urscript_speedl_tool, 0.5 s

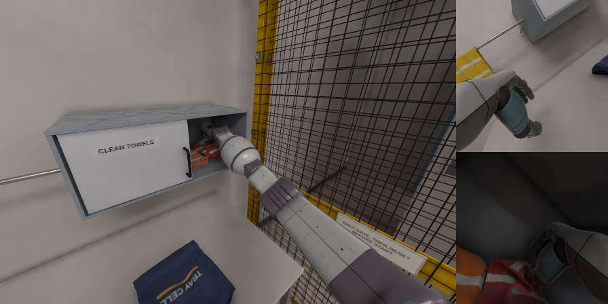R -151 306 996, -26 71 66, -35 -70 62, 43, tips 22 26 153, 30 89 155, 6 90 154. L -577 624 87, -19 88 43, 35 47 -81, 60, tips 21 -18 153, 30 -99 154, 6 -98 155. Base. Head -18 22. Camera 798, 0 37 93, 100 0 0

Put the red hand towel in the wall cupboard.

speedl(in_tool([0.026, 0.002, -0.003, -0.10, 0.01, 0.01]), a=5) # right
rq_move(164) # right
set_thumb([0.000, 0.000, 0.000]) # right
set_index([0.000, 0.000, 0.000]) # right
set_middle([0.000, 0.000, 0.000]) # right
speedl(in_tool([0.000, 0.000, 0.000, 0.00, 0.00, 0.00]), a=5) # left
rq_move(125) # left
set_thumb([0.000, 0.000, 0.000]) # left
set_index([0.000, 0.000, 0.000]) # left
set_middle([0.000, 0.000, 0.000]) # left
set_base([0.000, 0.000, 0.000])
set_head([0.00, 0.00])
